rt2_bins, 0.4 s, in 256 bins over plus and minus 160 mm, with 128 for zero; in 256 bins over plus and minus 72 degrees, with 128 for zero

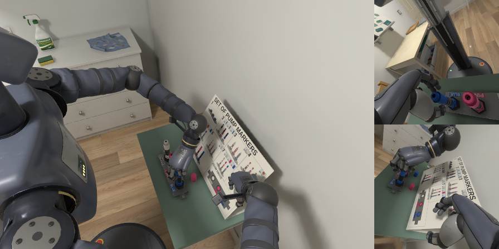R 519 -157 203, 0 0 -100, 34 94 0, 45, tips 15 16 124, 23 77 125, 6 77 125, -10 40 66, -22 40 60. L 397 55 123, 0 1 -100, 88 47 0, 35, tips 14 -21 124, 23 -72 126, 6 -72 125, -10 -40 63, -22 -40 57. Camera 243 -423 929, 26 63 -73, 91 -41 -3

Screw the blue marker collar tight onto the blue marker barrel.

0 128 128 128 128 128 128 134 128 128 128 128 128 128 128 128 128 128 128 128 128 128 128 129 127 127 128 127 211 162 128 128 128 128 128 128 128 128 128 128 128 130 128 128 128
